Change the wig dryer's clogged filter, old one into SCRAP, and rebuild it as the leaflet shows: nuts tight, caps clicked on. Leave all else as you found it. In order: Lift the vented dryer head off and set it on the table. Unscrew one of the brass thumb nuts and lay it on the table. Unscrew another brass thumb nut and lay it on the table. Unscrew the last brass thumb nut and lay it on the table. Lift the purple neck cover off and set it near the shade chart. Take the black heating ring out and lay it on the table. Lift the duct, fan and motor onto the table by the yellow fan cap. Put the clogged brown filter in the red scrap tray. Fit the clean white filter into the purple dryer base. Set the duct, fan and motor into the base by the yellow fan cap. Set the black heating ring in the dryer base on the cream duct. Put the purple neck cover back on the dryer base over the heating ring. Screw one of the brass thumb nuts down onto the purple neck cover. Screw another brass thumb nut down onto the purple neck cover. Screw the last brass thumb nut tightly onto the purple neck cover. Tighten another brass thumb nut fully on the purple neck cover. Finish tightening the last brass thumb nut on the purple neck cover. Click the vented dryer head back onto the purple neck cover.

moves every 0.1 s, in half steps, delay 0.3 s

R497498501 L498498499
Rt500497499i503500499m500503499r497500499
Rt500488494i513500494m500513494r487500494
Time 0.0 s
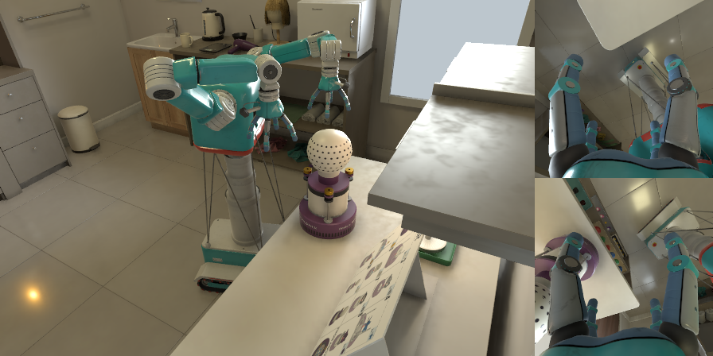C533 R492634514499600500523500597126t500427623i572500623m500572623r428500623e421578502 L547643587500600501477501403126t500573623i573500623m500427623r427500623e548601658

R500498500t500477485i524500485m500524485r476500485
Rt500473479i527500479m500527479r473500479
Rt500480482i521500481m500521481r479500481
hold
L499496502
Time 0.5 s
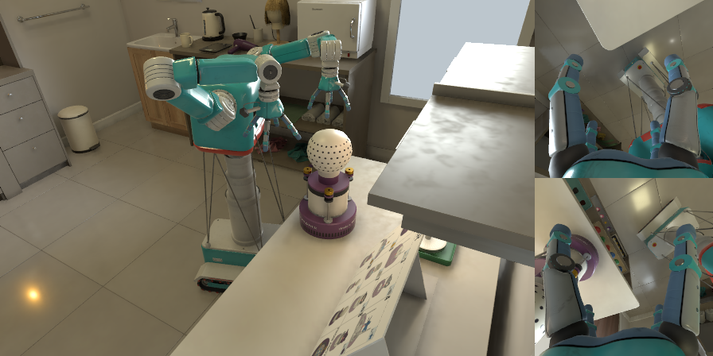C533 R492634514499600500523500597126t500406610i593500611m500593611r407500611e421578502 L547643587500600501477501403126t500573623i573500623m500427623r427500623e548601658

Rt500498498
hold
Re501514487
Re504534467
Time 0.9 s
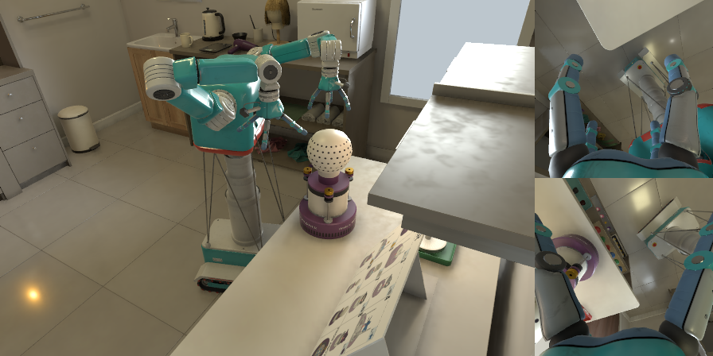C533 R492634514499600500523500597126t500396600i604500600m500604600r396500600e421578502 L547643587500600501477501403126t500573623i573500623m500427623r427500623e548601658

R498498499e511548457 L498498499
Re512546459
Re513542467
Re513534473
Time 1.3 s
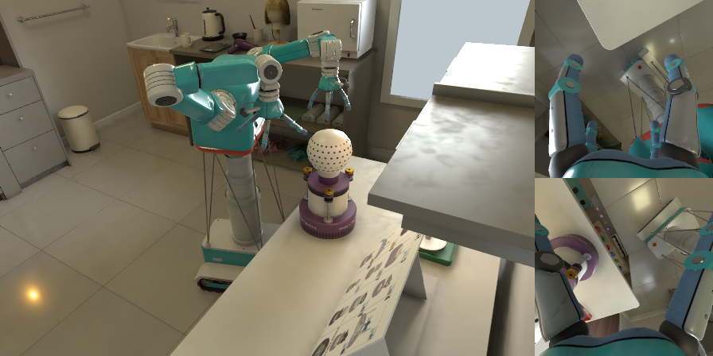C533 R492634514500600500523500597126t500396600i604500600m500604600r396500600e422584496 L547643587500600501477501403126t500573623i573500623m500427623r427500623e548601658

Re511528478
Re509524482
R497498501e508522486
Re507518488
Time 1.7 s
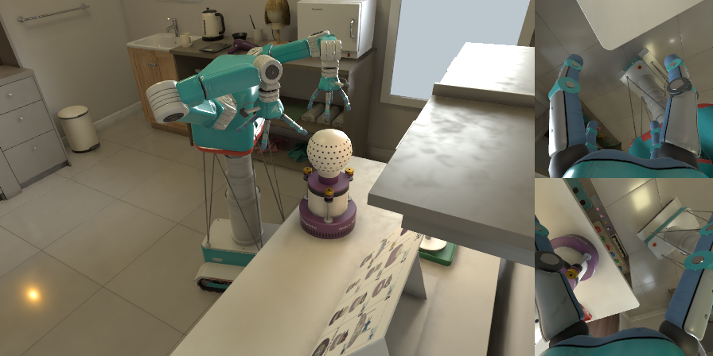C533 R492634514500600500523500597126t500396600i604500600m500604600r396500600e425592490 L547643587500600501477501403126t500573623i573500623m500427623r427500623e548601658

hold
R498498499e506512491
Re506514491
hold
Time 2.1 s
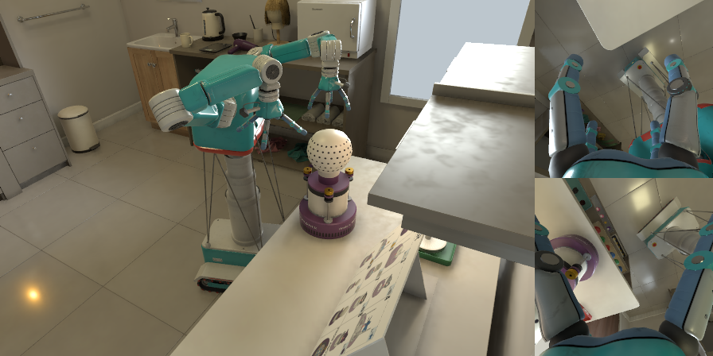C533 R492634514500600500522500597126t500396600i604500600m500604600r396500600e427595488 L547643587500600501477501403126t500573623i573500623m500427623r427500623e548601658

Re504510495
hold
Re505510493
hold
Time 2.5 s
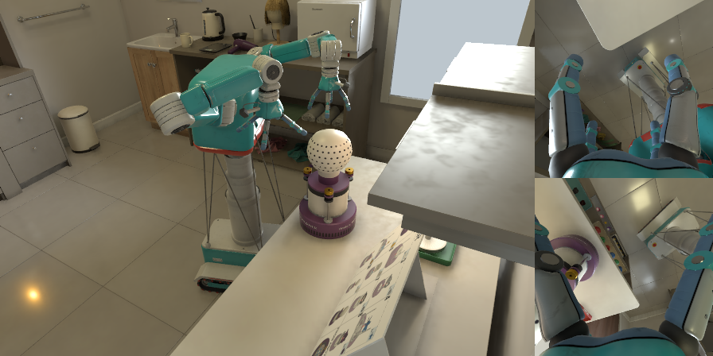C533 R492634514499600500523501597126t500395600i604500600m500604600r396500600e428598486 L547643587500600501477501403126t500573623i573500623m500427623r427500623e548601658

R497496501500500500500
Re501508496
hold
Re507512494
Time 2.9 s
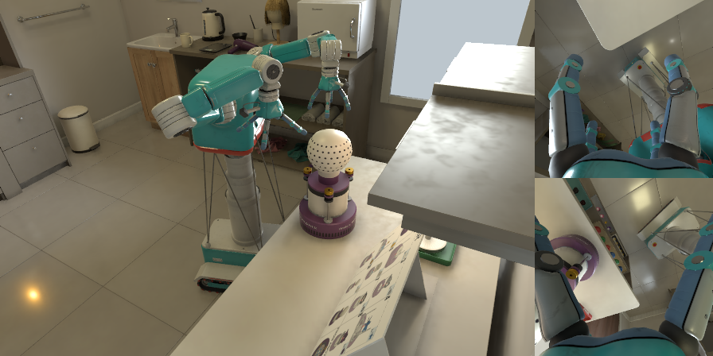C533 R492634514499600499523501597126t500395599i604500600m500604600r396500600e429599486 L547643587500600501477501403126t500573623i573500623m500427623r427500623e548601658

hold
hold
hold
Re505506498
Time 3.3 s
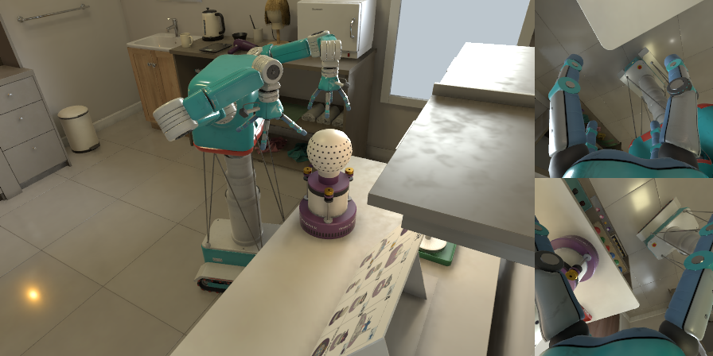C533 R492634514500600500523501597126t500395599i604500600m500604600r396500600e430601485 L547643587500600501477501403126t500573623i573500623m500427623r427500623e548601658

R506496511500492500500t500506506i492500508m500492508r508500508 L501498513t500492500i491500500m500509500r509500500
R521490530500478500500t500512510i488500511m500488511r512500511 L506498533t500488500i488500500m500512500r512500500
R536484555500462500500t500510508i490500508m500490508r510500508 L512498561t500489500i489500500m500511500r511500500
R551478576500446500500i497500502m500497502r503500502e573434512 L516500584t500491499i490500499m500510499r510500499
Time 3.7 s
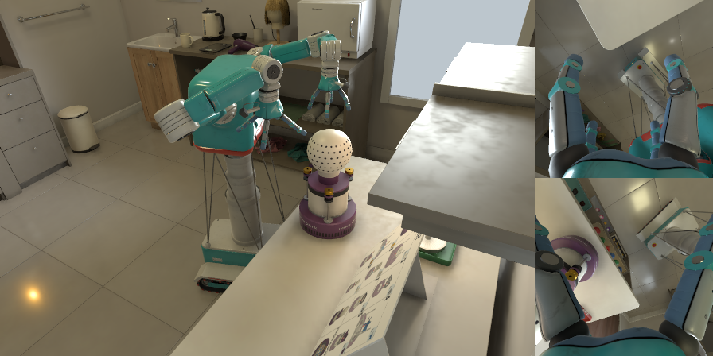C533 R493634515500600500520501598126t500397601i602500602m500602602r398500602e431601484 L547643587500600501477501403126t500571623i570500624m500430624r430500624e548601659

R561474591501432498500i501500498m500501498r499500498e589422525 L520500601t500494500i489500500m500511500r511500500
R565470601501426498500t500497496i508500493m500508493r492500493e597416538 L521500610t500495500i489500500m500511500r511500500
R568472605500424500500t500505502i515500486m500515486r485500486 L521500614t500495500i488500500m500512500r512500500
R568470605501424498500t500507504 L521500614t500493500i488500500m500512500r512500500
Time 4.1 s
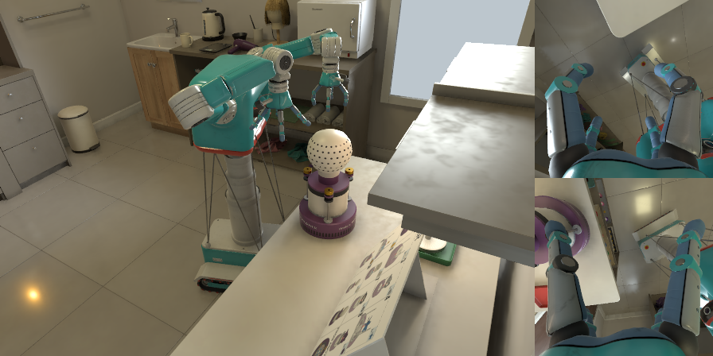C533 R503630530500600499482501598126t500408612i590500614m500590614r410500614e446588487 L551643604500600501477501403099t500557623i556500623m500444623r444500623e554602676

R568472605503422499500t500510507 L521498614t500492500i488500500m500512500r512500500
R568472605503422499500t500502502i498500502m500498502r502500502 L521498614t500492500i488500500m500512500r512500500
R566472604501424498500t500512506i484500515m500484515r516500515e596468577 L521500614t500492500i488500500m500512500r512500500
R566470604501424498500t500505503i495500504m500495504r505500504e590478581 L521500614t500491500i488500500m500512500r512500500
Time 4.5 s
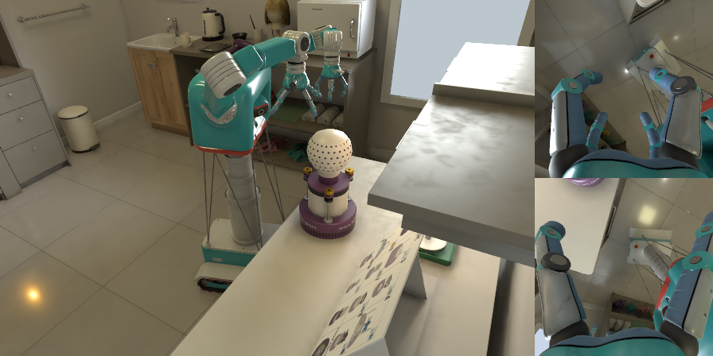C533 R518624553500600499431500572126t500414615i603500602m500603602r397500602e469574500 L555644629500600500477500403078t500550623i542500623m500458623r458500623e556604701

R566470604501422498500t500505503i495500503m500495503r505500503e589490585 L521498614t500488500i489500500m500511500r511500500
R567472602501422498500i500500498m500500498r500500498e582494593 L522500612t500488500i494500500m500506500r506500500
R567472602501422498500i501500498m500501498r499500498e572498600 L520500607501500498500t500488500i495500500m500505500r505500500
R565472601501424498500i498500499m500498499r502500499e569508603 L517498599t500496499i493500498m500507498r507500498
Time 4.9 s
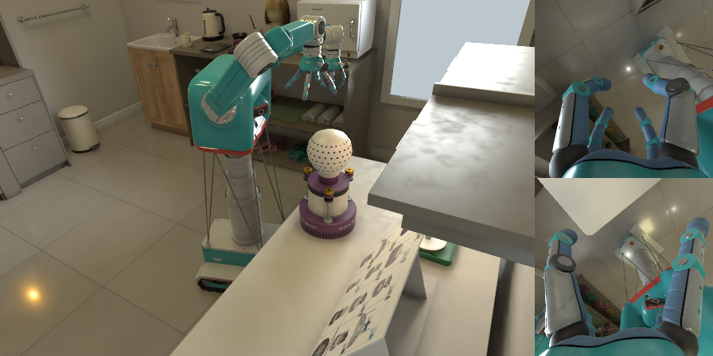C533 R533618575500600499403500522126t500422619i592500612m500592612r408500612e490569517 L560644654500600500477500403053t500538623i528500623m500472623r472500623e549606724

R563474596501428498500i492500504m500492504r508500504 L515498581t500485494i476500489m500524489r524500489
R558476587501434498500i490500507m500490507r510500507 L510498556502500501500t500496499i498500499m500502499r502500499
R547480570501444498500t500499499i489500507m500489507r511500507 L506498533t500488496i487500494m500513494r513500494
R534484550501460498500t500516505i476500509m500476509r524500509 Lt500503503i512500505m500488505r488500505
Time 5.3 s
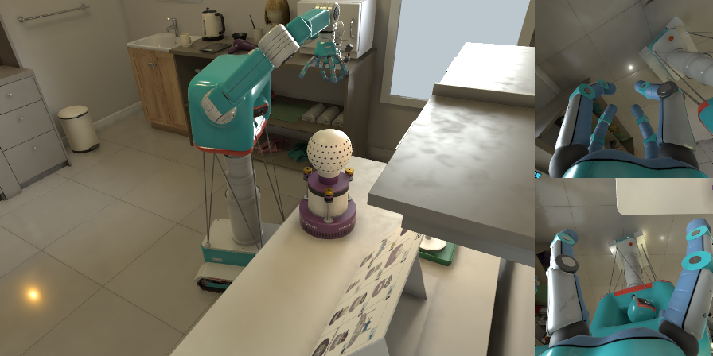C533 R548613597500600499406500466126t500422620i589500613m500589613r411500613e505570540 L565645675500600500477500403030t500526622i518500621m500482621r482500621e538606741

R519490529500478500500t500499500i497500502m500497502r503500502
Rt500503501i489500504m500489504r511500504 Lt500505503
R499496502501498498500t500493498i506500499m500506499r494500499
Ri504500499m500504499r496500499
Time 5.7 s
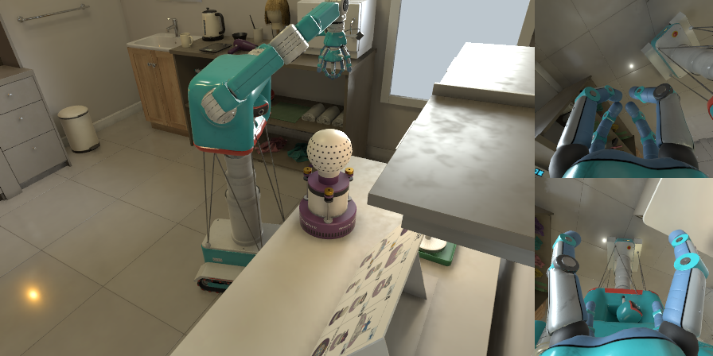C533 R556610609500600499421500439126t500430623i571500622m500571622r429500622e511574556 L566645679500600501477501403027t500522622i518500622m500482622r482500622e536606744

hold
Rt500498499
hold
R497494501 L497496501
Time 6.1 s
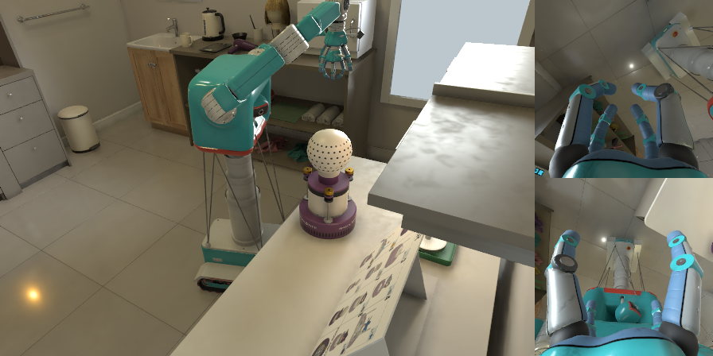C533 R556610609501600499421500438126t500423621i577500621m500577621r423500621e510574556 L566645679500600501477501403034t500524623i523500623m500477623r477500623e536606744

hold
L497496501
hold
hold
B498500499
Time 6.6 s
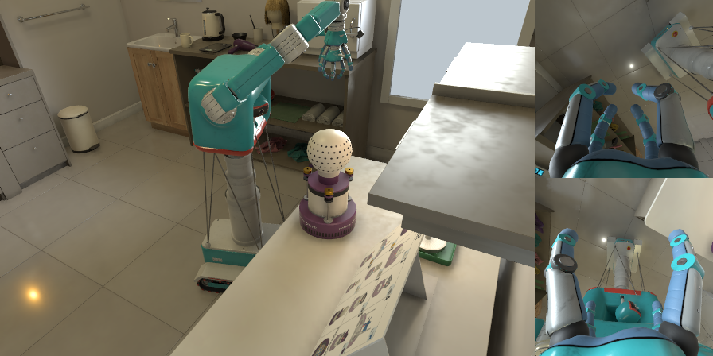C533 R556609610501600499421500438126t500422620i577500621m500577621r423500621e510574556 L565645679500600501477501403034t500524623i523500623m500477623r477500623e536606744

B491500496
B481500490
B471500484
B462500479
B454500474
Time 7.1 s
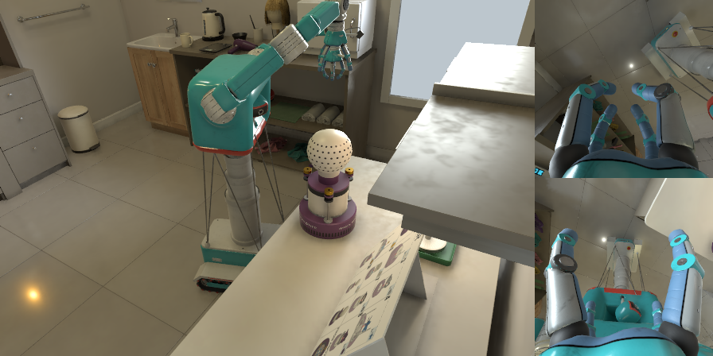C533 R554610610500600500421500439126t500422620i577500621m500577621r423500621e506574556 L564645679499600501476501403034t500524623i523500623m500477623r477500623e533606744

B447500470
R496496500 L496496500 B441500466
B437499461
L498496499 B434499457
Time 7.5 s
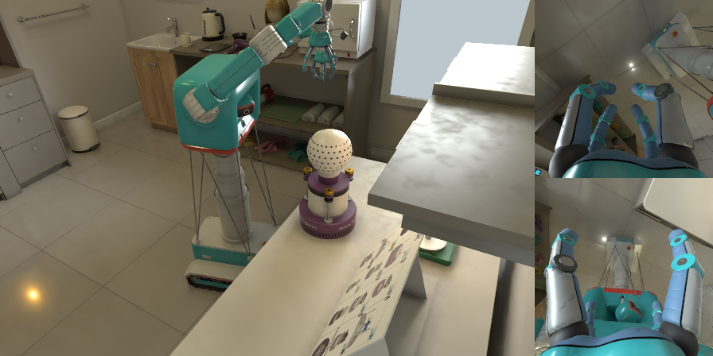C533 R535609610501600499418500443126t500422620i577500621m500577621r423500621e483574559 L549645679500600501471501404034t500524623i523500623m500477623r477500623e521606745

R498498499 B432500453
B431500449
B434499450
B438499450
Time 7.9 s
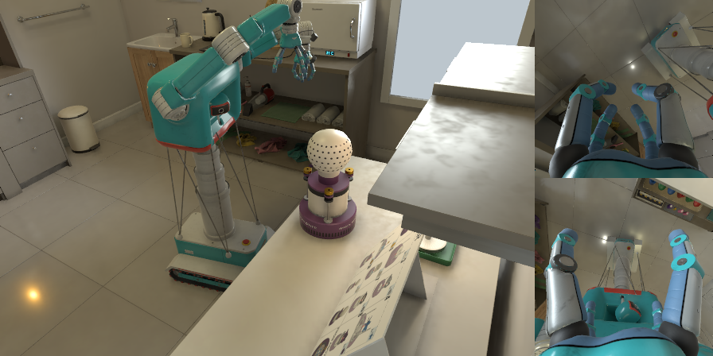C533 R507609612501600499414500449126t500422620i577500621m500577621r423500621e451574565 L526644679500600501465501407034t500524623i523500623m500477623r477500623e503606747

B442499450
B447499452
B455498457
B464498461
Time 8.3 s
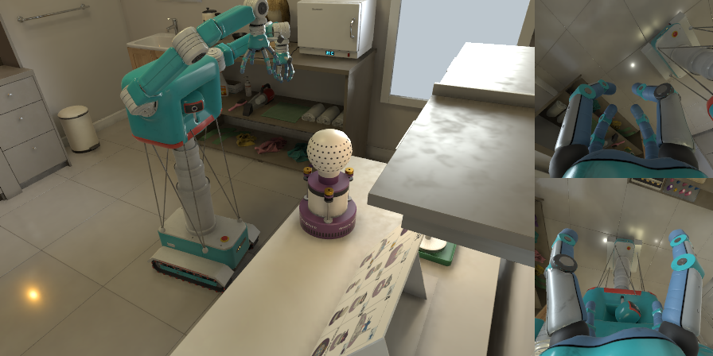C533 R478609615501600499410500457126t500422620i577500621m500577621r423500621e419574573 L503644680500600501456501410034t500524623i523500623m500477623r477500623e487606750

B473497465
B483497470
R502498501 B494496475
B503496478
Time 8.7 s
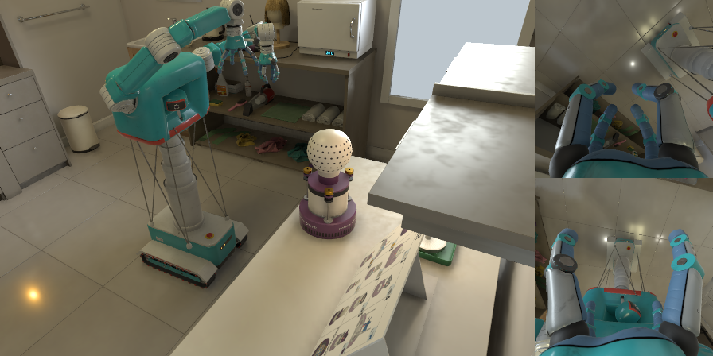C533 R460609618501600499407500462126t500422620i577500621m500577621r423500621e401574579 L489644682500600501451501413034t500524623i523500623m500477623r477500623e478606752

B512495477
B520494470
B527493467
B534493464
